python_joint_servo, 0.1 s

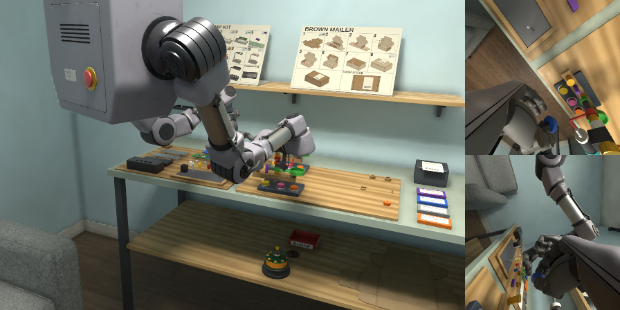R joints 28 -10 76 64 -83 -114, 586 41 947, 48 60 -64, -40 80 45, 5, tips 15 36 124, 21 55 126, 5 57 125, -12 43 56, -28 40 51. L joints 33 -6 78 34 -107 131, 591 71 948, 26 -92 -31, 38 -20 90, 42, tips 15 -18 124, 23 -76 125, 5 -75 125, -11 -40 66, -27 -38 60. Torso joints 591. Base. Camera -492 -821 1377, 70 65 -30, 68 -73 2
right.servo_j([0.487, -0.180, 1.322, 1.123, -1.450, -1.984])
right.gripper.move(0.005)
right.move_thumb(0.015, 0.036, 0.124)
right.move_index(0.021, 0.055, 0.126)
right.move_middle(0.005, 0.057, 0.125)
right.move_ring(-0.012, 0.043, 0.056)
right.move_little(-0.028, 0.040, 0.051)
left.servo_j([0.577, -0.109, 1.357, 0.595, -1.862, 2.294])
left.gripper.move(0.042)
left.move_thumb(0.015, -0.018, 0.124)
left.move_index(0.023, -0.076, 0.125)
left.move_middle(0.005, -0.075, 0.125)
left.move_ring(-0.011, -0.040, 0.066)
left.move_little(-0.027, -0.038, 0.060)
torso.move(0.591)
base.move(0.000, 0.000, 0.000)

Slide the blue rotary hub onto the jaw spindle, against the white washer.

right.gripper.move(0.000)
right.move_thumb(0.016, 0.051, 0.119)
right.move_index(0.020, 0.047, 0.122)
right.move_middle(0.005, 0.050, 0.122)
right.move_ring(-0.012, 0.042, 0.056)
right.move_little(-0.027, 0.040, 0.051)
left.servo_j([0.564, -0.131, 1.374, 0.567, -1.841, 2.388])
left.move_little(-0.027, -0.038, 0.059)
